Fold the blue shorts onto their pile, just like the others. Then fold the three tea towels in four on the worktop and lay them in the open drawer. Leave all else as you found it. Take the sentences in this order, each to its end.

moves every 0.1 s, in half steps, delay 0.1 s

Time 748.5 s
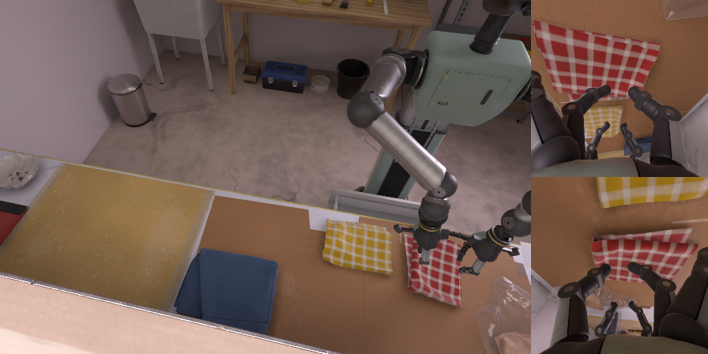C553 R630751361515597482523515596024t500478645i523603629m500520647r477603629e571652424 L659751355478597491477486404025t500522645i523397629m500479646r477397629e741657387

hold
hold
hold
R499496504
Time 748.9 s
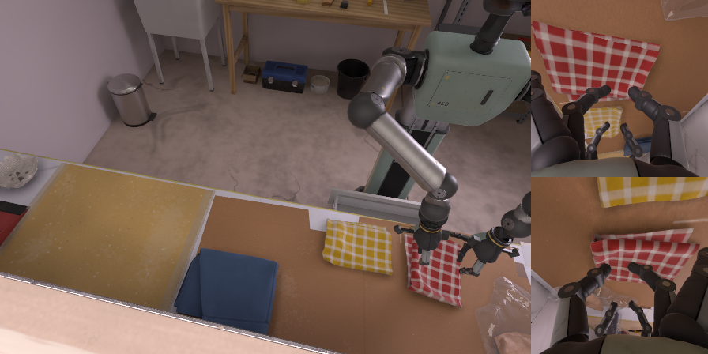C553 R630752361515597482523514596024t500478645i523603629m500520647r477603629e571652424 L660752354478597491477486404025t500522645i523397629m500479646r477397629e741657387

hold
R500500500t500498500m500502499 L500500500
R501502489502502499500t500497500m500503499 L499502488500502500500
R502504479502504501500m500503500 L497504476501504498500
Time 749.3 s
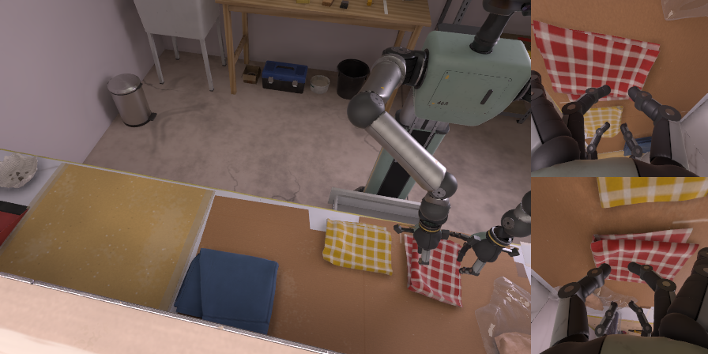C553 R630752360515597482523514596026t500477645i523603629m500521646r477603629e572652423 L660752354478597491477486404025t500522645i523397629m500479646r477397629e740657387

R503508468504506501500t500498500 L495508462503506495500
R501514460504508501500 L494512452503506495500
R502518458504508501500 L494518450503508495500
R503522460504508501500 L495522454503508495500
